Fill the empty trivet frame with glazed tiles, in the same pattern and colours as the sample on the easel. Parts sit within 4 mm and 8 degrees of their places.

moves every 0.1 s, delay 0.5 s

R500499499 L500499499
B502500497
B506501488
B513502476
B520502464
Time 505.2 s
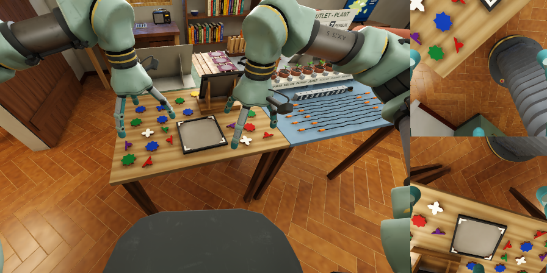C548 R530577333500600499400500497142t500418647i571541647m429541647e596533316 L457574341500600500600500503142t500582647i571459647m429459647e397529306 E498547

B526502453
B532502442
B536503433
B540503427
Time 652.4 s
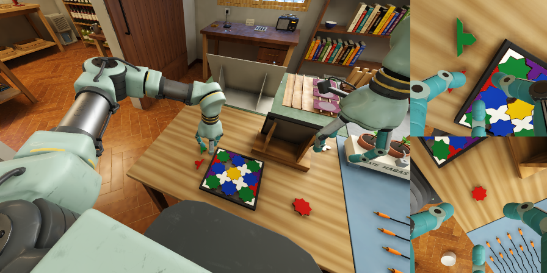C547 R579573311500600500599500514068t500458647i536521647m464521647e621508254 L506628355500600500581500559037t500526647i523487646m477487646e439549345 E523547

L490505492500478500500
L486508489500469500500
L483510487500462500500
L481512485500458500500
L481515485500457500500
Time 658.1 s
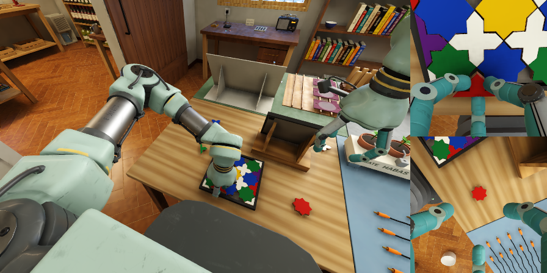C547 R579573311500600500599500514068t500458647i536521647m464521647e621508254 L515639315501600501599499511017t500515647i516490646m486491646e457555347 E523547

hold
hold
Lt500495498i494504497m504502498
Lt500501500i499500500m501500500
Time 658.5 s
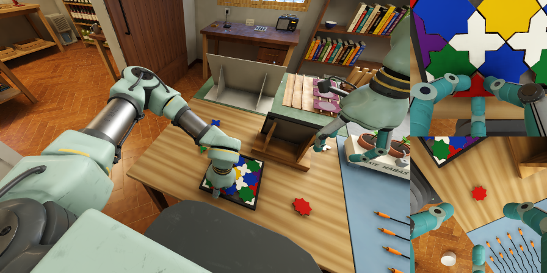C547 R579573311500600500599500514068t500458647i536521647m464521647e621508254 L514640315502600502599498511017t500515647i516490646m486491646e457556346 E523547

Lt500502500i501499500m499499500
Lt500503500i502499500m498499500
Lt500503500i503498500m496498500
L499498499499500501500t500509500i507496500m493496500
L497493500i506497500
L492488502i503499500
L481482507m497499501
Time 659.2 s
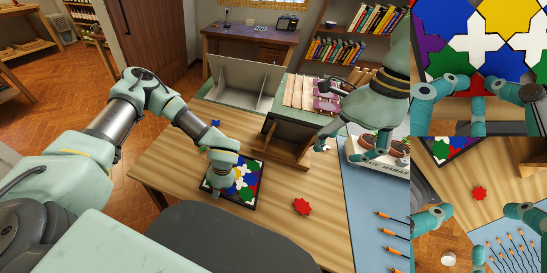C547 R579573311500600500599500514068t500458647i536521647m464521647e621508254 L514641315502600503599497511021t500517647i517489647m485491646e457556346 E523547

L468478512499500501500
L455476517
L447477521e437475493
L445480521e435476489
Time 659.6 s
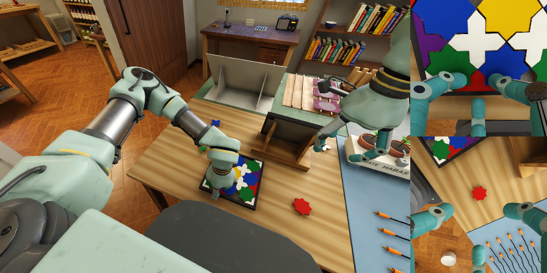C547 R579573311500600500599500514068t500458647i536521647m464521647e621508254 L514640315502600502599498511035t500525647i523486647m479487646e456555347 E523547

L450483519499500501500e441480487
L461488514
L473492509
L486495505
